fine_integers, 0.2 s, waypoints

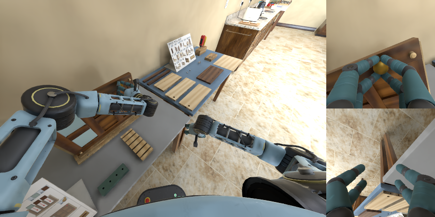R 413 -247 857, 32 -13 -94, 39 92 1, 59, tips 19 -38 131, 19 38 131, -19 38 131, -19 -38 131. L 624 138 1091, 77 63 0, 58 -71 -40, 0, tips 20 7 130, 19 -10 131, -19 -7 131, -19 8 130. Base. Camera 129 -13 1462, 63 -10 -77, -16 -99 0
41280,-24749,85692,5579,27367,-894,5910,1868,-3768,13083,1857,3762,13103,-1857,3777,13138,-1857,-3770,13098,62363,13828,109067,-17951,-2493,-15533,40,2032,683,13045,1857,-977,13093,-1857,-690,13082,-1857,844,13041,0,0,0

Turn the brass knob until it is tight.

41290,-24762,85682,5579,27368,-895,5936,1868,-3787,13157,1857,3797,13104,-1857,3812,13139,-1857,-3852,13091,62387,13738,109104,-17951,-2480,-15522,708,1932,1483,13045,1857,-1477,13093,-1857,-1390,13082,-1857,1444,13041,4,8,-1
